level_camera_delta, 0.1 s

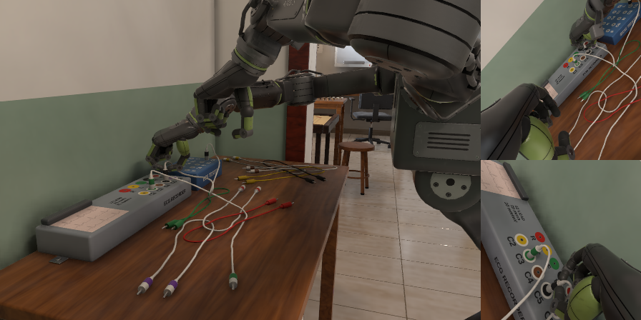R -185 260 961, -20 97 9, -96 -18 -22, 1, tips 18 35 107, 19 57 108, 6 45 62, -10 42 56, -22 41 51. L -24 127 684, 1 100 0, 83 -1 -55, 13, tips 18 -27 106, 18 -67 107, 6 -44 74, -10 -40 66, -21 -39 60. Base. Camera 333, 0 23 97, 100 -1 0

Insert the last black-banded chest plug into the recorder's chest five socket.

R502513500500500499499t502520487i504481488m500500500r500500501l501499501 L500500500500500500499i501500500m500500500r500500500l500500500 B500500500
